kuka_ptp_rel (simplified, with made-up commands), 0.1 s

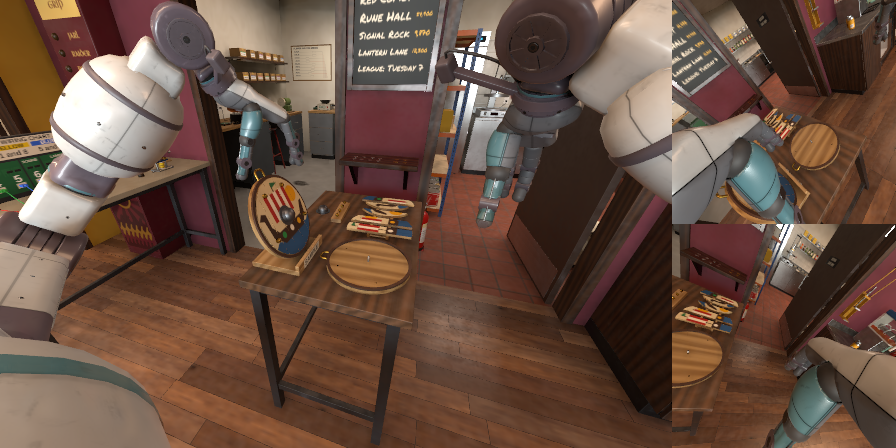R joints 119 12 -61 105 57 -115 76, 668 129 1231, 0 -1 -100, 100 0 0, 119, tips 21 -14 152, 30 130 154, 6 130 155. L joints 38 78 35 117 83 -101 20, 521 547 1243, 0 0 -100, -100 0 0, 119, tips 21 14 152, 30 -130 154, 6 -130 154. Torso joints 422. Base. Head 43 29. Camera 208 62 1402, 64 60 -48, 68 -73 0

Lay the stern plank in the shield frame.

R: PTP_REL {A1 -0.02, A2 0.01, A3 -0.02, A4 -0.06, A5 -0.02, A6 0.05, A7 -0.05}
L: PTP_REL {A1 -0.01, A2 0.07, A3 -0.10, A4 -0.04, A5 0.01, A6 0.10, A7 0.01}
SET_base({forward 3.6, left -6.9, turn_left 0.87})
